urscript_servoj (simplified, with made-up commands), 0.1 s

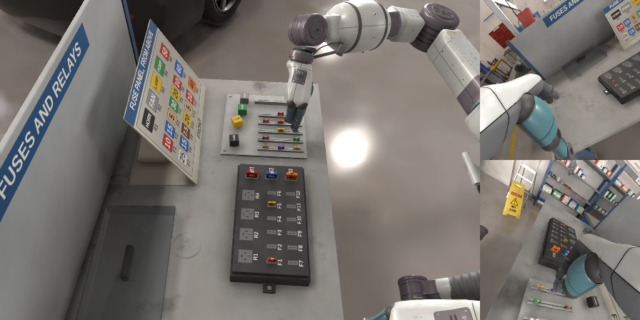R joints 138 84 -91 110 127 -72 -51, 601 -385 105, 2 9 -100, 26 96 9, 0, tips 21 49 153, 24 69 154, 9 56 79. L joints 152 70 -68 136 -84 101 -114, 501 248 288, 0 0 -100, -100 0 0, 119, tips 22 14 152, 30 -130 154, 6 -130 154. Torso joints 278. Camera 740 411 905, 1 -63 -77, -100 -4 1
right: servoj([2.4166, 1.4675, -1.5841, 1.9235, 2.2189, -1.2596, -0.8833])
right: rq_move(255)
right: set_thumb([0.021, 0.049, 0.153])
right: set_index([0.024, 0.069, 0.154])
right: set_middle([0.009, 0.056, 0.079])
left: servoj([2.6498, 1.2174, -1.1794, 2.3715, -1.4717, 1.7629, -1.9917])
left: rq_move(0)
left: set_thumb([0.022, 0.014, 0.152])
left: set_index([0.030, -0.130, 0.154])
left: set_middle([0.006, -0.130, 0.154])
set_torso([0.278])

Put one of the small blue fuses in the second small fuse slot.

right: servoj([2.4794, 1.3989, -1.6593, 1.9786, 2.1962, -1.1666, -0.7909])
right: set_thumb([0.022, 0.058, 0.150])
right: set_index([0.025, 0.062, 0.152])
right: set_middle([0.009, 0.056, 0.078])
left: servoj([2.6437, 1.2176, -1.1715, 2.3711, -1.4718, 1.7646, -1.9923])
